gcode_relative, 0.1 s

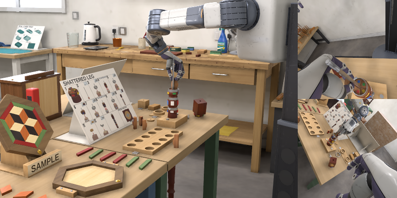R 400 -331 370, 0 0 -100, 62 78 0, 43, tips 15 7 124, 15 87 126, 6 44 74, -10 40 66, -22 39 59. L 550 25 213, -13 13 -98, 56 82 3, 9, tips 15 -34 124, 23 -53 125, 6 -63 125, -10 -43 56, -22 -42 51. Base. Camera -873 1467 587, 73 -65 -23, -67 -75 0

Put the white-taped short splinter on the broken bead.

T2 G91 G1 X0.0 Y0.0 Z0.0 A0.0 B0.0 C0.0 S0.0
T2 M100 (thumb) 0.0 3.0 1.0
T2 M100 (middle) 0.0 -2.8 1.3
